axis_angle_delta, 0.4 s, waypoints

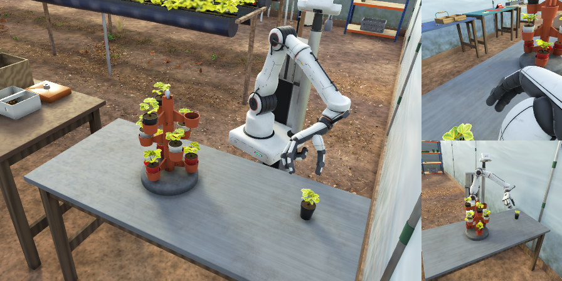R 387 470 172, 46 43 -78, 70 -71 2, 79, tips 21 16 176, 34 117 178, 9 117 178, -14 57 94, -31 55 85. Base. Camera 1424 971 967, -61 -59 -53, -72 70 4

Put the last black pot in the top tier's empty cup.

position: 0.0 2.2 -1.9; rotation: 0.37 0.17 0.92 1.1; gripper: 8.0; thumb: 0.0 0.0 0.0; index: 0.0 0.0 0.0; middle: 0.0 0.0 0.0; ring: 0.0 0.0 -0.1; little: 0.0 0.0 0.0
base: 0.0 0.0 0.0
